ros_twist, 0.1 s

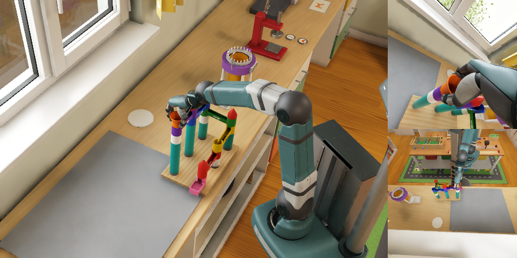R 207 -503 301, 2 -2 -100, 23 -97 3, 34, tips 16 20 124, 21 70 125, 4 70 125. Base. Camera 854 676 1573, -37 -61 -70, -88 48 5

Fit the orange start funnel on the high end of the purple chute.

twist: {linear: {x: 0.000, y: 0.000, z: 0.006}, angular: {x: 0.00, y: 0.00, z: 0.00}}
gripper: {position: 0.058}
thumb: {thumb_x: 0.000, thumb_y: -0.128, thumb_z: -0.001}
index: {index_x: 0.000, index_y: 0.148, index_z: -0.001}
middle: {middle_x: 0.000, middle_y: 0.148, middle_z: -0.001}
cmd_vel: {linear: {x: 0.000, y: 0.000}, angular: {z: 0.00}}
